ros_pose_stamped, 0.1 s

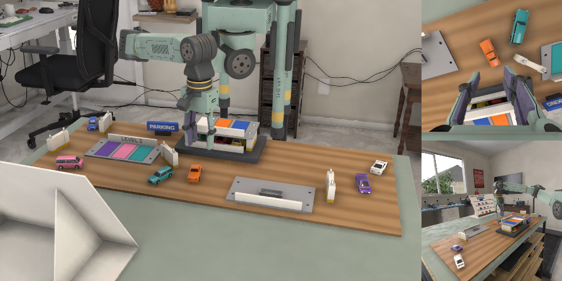R 680 17 102, -1 0 -100, -28 -96 0, 48. Base. Camera 1725 356 646, -86 -26 -45, -28 96 -1
pose: {position: {x: 0.6797, y: 0.0166, z: 0.1016}, orientation: {x: 0.990, y: -0.143, z: -0.005, w: 0.000}}
gripper: {position: 0.0476}
base: {forward: 0.0000, left: 0.0000, turn_left: 0.000}

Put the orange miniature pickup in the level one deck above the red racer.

pose: {position: {x: 0.7013, y: 0.0120, z: 0.0856}, orientation: {x: 1.000, y: 0.009, z: 0.000, w: 0.001}}
base: {forward: -0.0001, left: -0.0001, turn_left: 0.000}
